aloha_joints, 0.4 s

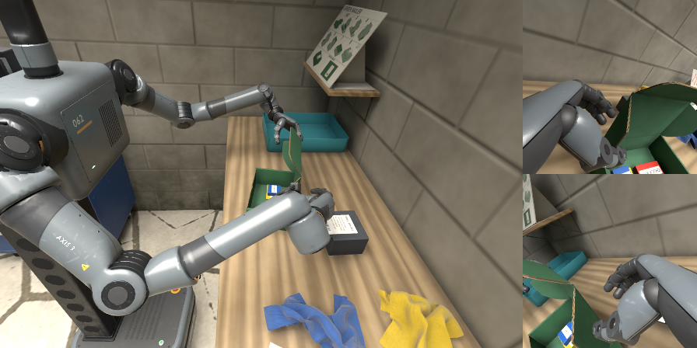R joints 36 22 -13 83 80 -64 22, 652 -29 184, -30 82 -50, 94 34 0, 45, tips 17 16 124, 26 78 125, 6 77 124, -15 78 121. L joints 24 40 6 81 95 -75 12, 627 281 185, -16 -86 -49, -98 18 1, 45, tips 16 -16 123, 26 -78 125, 6 -77 124, -15 -78 121. Torso joints 681. Base. Camera 497 -575 662, 4 80 -59, 100 -1 5
[0.422, 0.704, 0.106, 1.417, 1.659, -1.315, 0.207, 0.47, 0.016, -0.016, 0.123, 0.026, -0.078, 0.125, 0.006, -0.077, 0.124, -0.015, -0.078, 0.121, 0.626, 0.392, -0.236, 1.455, 1.391, -1.125, 0.387, 0.47, 0.017, 0.016, 0.124, 0.026, 0.078, 0.125, 0.006, 0.077, 0.124, -0.015, 0.078, 0.121, 0.681, 0.000, 0.000, 0.000]

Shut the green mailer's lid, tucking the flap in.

[0.445, 0.715, 0.115, 1.363, 1.675, -1.345, 0.172, 0.47, 0.016, -0.016, 0.123, 0.027, -0.078, 0.124, 0.006, -0.077, 0.124, -0.016, -0.078, 0.121, 0.579, 0.398, -0.241, 1.528, 1.330, -1.080, 0.461, 0.48, 0.017, 0.016, 0.124, 0.026, 0.078, 0.125, 0.006, 0.077, 0.124, -0.016, 0.078, 0.121, 0.681, 0.000, 0.000, 0.000]
